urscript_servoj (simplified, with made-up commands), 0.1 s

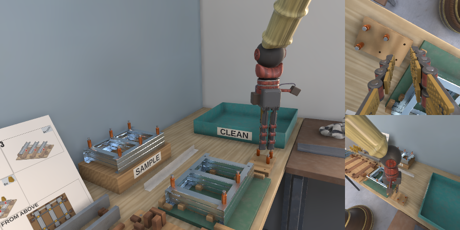R joints 73 39 11 91 1 40 -82, 224 -602 104, 1 2 -100, -16 99 2, 26. Torso joints 310. Base. Camera 341 145 431, 23 -93 -30, -97 -22 -7
servoj([1.2658, 0.6734, 0.1957, 1.5816, 0.0183, 0.7035, -1.4366])
rq_move(204)
set_torso([0.310])
set_base([0.000, 0.000, 0.0000])

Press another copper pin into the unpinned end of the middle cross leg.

servoj([1.2981, 0.7430, 0.1911, 1.5087, 0.0079, 0.7035, -1.4611])
